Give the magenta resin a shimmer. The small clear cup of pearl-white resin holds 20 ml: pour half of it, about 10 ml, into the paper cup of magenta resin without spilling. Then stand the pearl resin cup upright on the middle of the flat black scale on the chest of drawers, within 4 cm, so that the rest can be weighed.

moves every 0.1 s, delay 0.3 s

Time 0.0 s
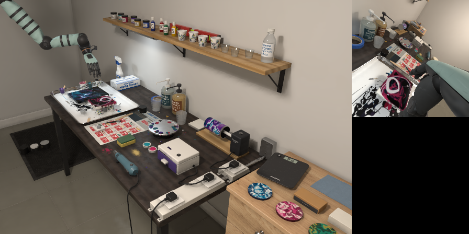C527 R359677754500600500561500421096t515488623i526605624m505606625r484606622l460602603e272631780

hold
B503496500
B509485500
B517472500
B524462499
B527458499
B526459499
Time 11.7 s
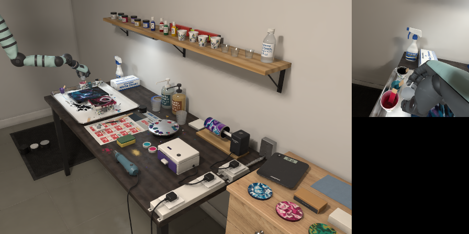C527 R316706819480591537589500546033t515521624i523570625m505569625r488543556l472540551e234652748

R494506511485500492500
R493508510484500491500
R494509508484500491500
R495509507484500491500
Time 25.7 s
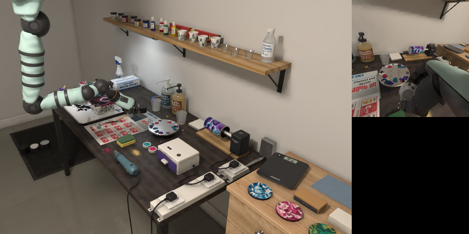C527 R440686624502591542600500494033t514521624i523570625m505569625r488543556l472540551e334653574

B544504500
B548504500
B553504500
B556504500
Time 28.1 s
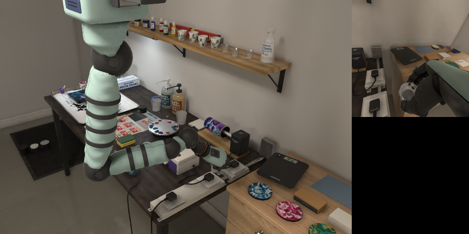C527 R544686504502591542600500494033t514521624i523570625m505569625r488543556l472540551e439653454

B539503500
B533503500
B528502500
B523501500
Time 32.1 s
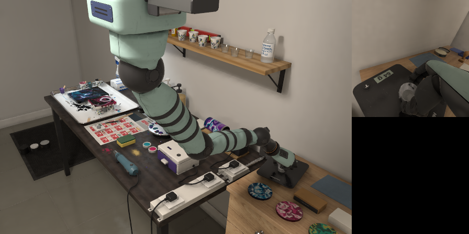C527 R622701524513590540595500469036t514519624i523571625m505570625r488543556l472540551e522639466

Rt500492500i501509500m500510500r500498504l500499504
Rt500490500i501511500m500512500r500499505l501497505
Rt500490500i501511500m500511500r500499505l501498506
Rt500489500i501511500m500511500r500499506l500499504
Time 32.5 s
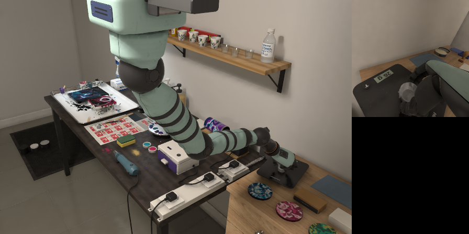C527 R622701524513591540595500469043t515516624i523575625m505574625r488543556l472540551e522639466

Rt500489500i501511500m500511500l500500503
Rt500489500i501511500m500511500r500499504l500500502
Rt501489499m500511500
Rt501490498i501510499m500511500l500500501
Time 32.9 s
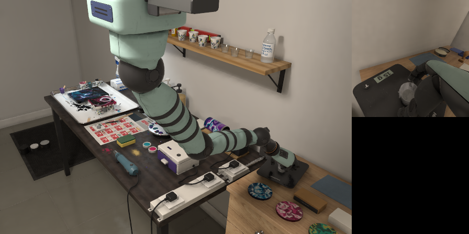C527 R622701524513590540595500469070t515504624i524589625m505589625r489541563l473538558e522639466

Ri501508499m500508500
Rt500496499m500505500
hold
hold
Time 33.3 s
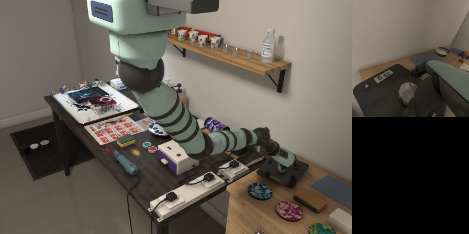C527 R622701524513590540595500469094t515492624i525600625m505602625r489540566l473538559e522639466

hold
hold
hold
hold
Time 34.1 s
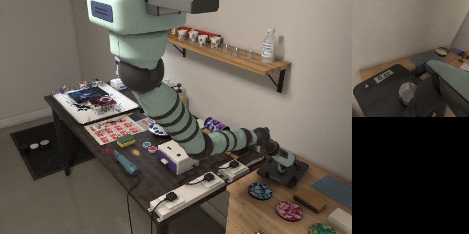C527 R622701524513590540595500469096t515488623i526605624m505606625r489540566l473538559e522639466

hold
hold
R500499500
R500497500
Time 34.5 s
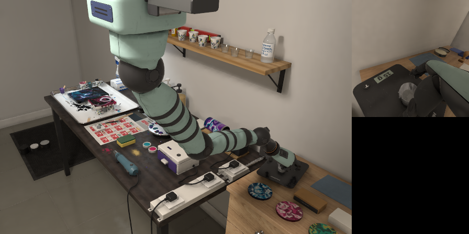C527 R622701524513590540595500469096t515488623i526605624m505606625r489540566l473538559e522639466

R499493500
R497486499
R495478497
R491472494
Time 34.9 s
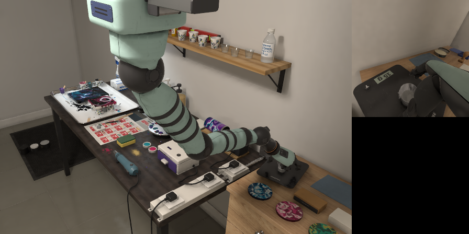C527 R622700524513590540595500469096t515488623i526605624m505606625r489540566l473538559e522639466

R486467490
R480467486
R476470484
R474477483
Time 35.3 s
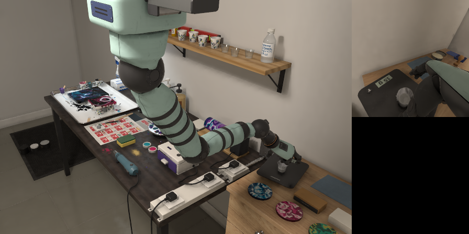C527 R618689522513590540595500469096t515488623i526605624m505606625r489540566l473538559e518641464

R477485485
R482492488
R488495492
R493497495
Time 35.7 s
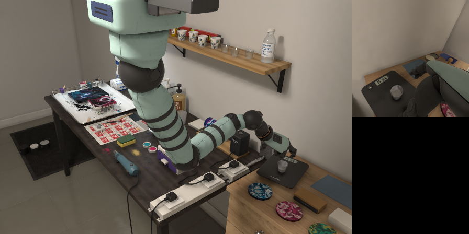C527 R609678516514590541595500469096t515488623i526605624m505606625r489540566l473538559e511646460

hold
hold
hold
hold
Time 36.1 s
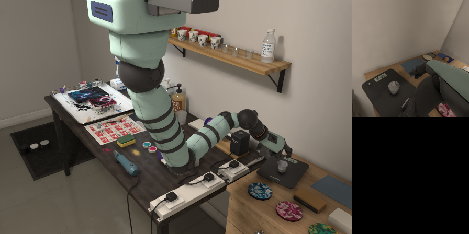C527 R603675512513590541595500469096t515488623i526605624m505606625r489540566l473538559e507648457

hold
hold
hold
hold
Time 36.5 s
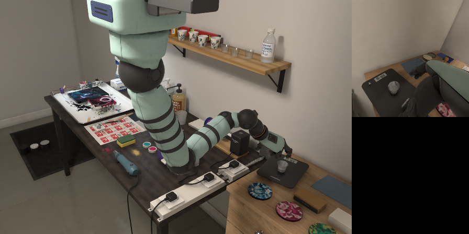C527 R603675512513591540595500469096t515488623i526605624m505606625r489540566l473538559e507648457

hold
hold
hold
hold
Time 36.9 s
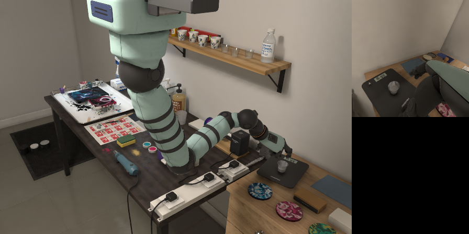C527 R603675512513591540595500469096t515488623i526605624m505606625r489540566l473538559e507648458

hold
hold
hold
hold
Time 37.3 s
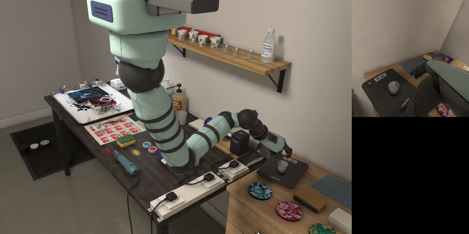C527 R603675512513591540595500469096t515488623i526605624m505606625r489540566l473538559e507648458

hold
hold
hold
hold
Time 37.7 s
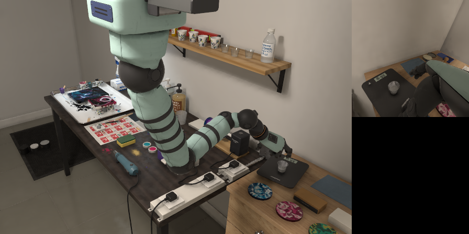C527 R603675512513591540595500469096t515488623i526605624m505606625r489540566l473538559e507648458

hold
hold
hold
hold
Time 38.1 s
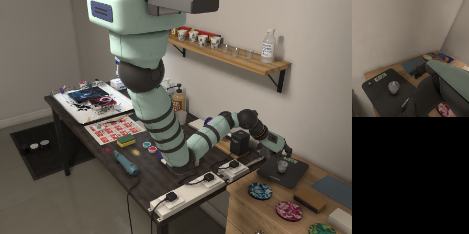C527 R603675512513591540595500469096t515488623i526605624m505606625r489540566l473538559e507648458

done
